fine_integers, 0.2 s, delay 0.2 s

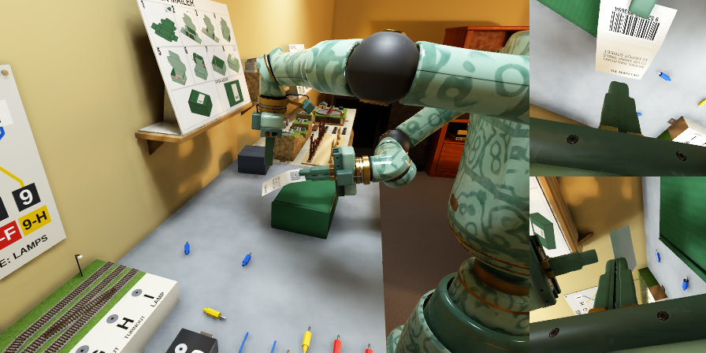R 511 84 164, 97 14 -17, -17 -4 -98, 0. L 597 108 199, 5 3 -100, -31 95 1, 0. Base. Camera 388 749 465, 29 -86 -42, -95 -33 1
51101,8423,16398,-14241,12064,-10369,18,59691,10766,19947,-4771,30471,258,0,0,0,0

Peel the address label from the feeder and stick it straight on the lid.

51118,8419,16372,-14237,12079,-10364,30,59700,10770,19948,-4772,30470,259,10,-1587,1404,-894
